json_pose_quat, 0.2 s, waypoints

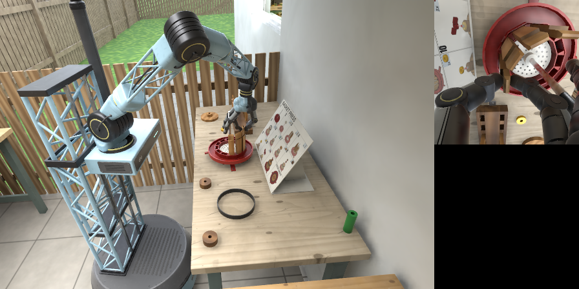R 590 289 163, -7 -2 -100, -98 -17 8, 7, tips 0 -17 175, 30 94 176, 0 13 178, -30 94 176. Base. Camera 641 -891 829, -14 83 -54, 99 12 -6
{"arm": {"position": [0.590, 0.289, 0.163], "rotation": [0.032, 0.766, -0.642, -0.022], "gripper": 0.007, "thumb": [0.000, -0.017, 0.175], "index": [0.030, 0.094, 0.176], "middle": [0.000, 0.013, 0.178], "ring": [-0.030, 0.094, 0.176]}, "base": [0.000, 0.000, 0.000]}

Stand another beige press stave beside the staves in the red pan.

{"arm": {"position": [0.590, 0.290, 0.178], "gripper": 0.011, "thumb": [0.000, -0.021, 0.175], "index": [0.030, 0.098, 0.174], "middle": [0.000, 0.016, 0.178], "ring": [-0.030, 0.098, 0.174]}}
